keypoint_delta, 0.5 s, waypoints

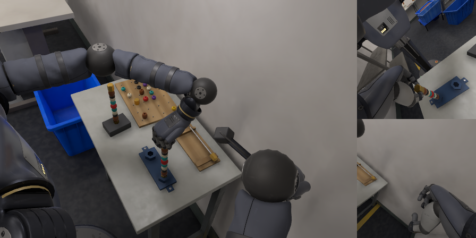R 216 510 266, 0 100 0, 78 0 62, 21, tips 16 22 106, 17 73 107, 6 44 74, -10 40 66, -22 39 59. L -2 674 510, 1 100 3, 88 -2 47, 7, tips 16 -31 124, 16 -62 125, 7 -45 63, -10 -43 56, -22 -41 51. Base. Camera 895, 5 74 67, 100 -6 0

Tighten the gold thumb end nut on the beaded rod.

R500500500504500502497500496t500501500i501500500m500500499r500500499l501499500 L500500499499500511504501489t500504500i500496500m500500500r500500500l501501501 B500500500
